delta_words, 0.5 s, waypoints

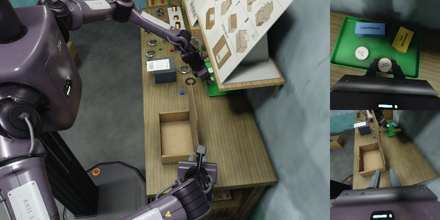R 50 739 395, 9 63 77, 99 0 -12, 27. L 159 894 918, 49 87 10, 19 0 -98, 40. Base. Camera 916, -6 77 63, 100 8 0

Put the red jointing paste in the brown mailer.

R right 0 L right 0 tipaway 0 close 1 B500500500
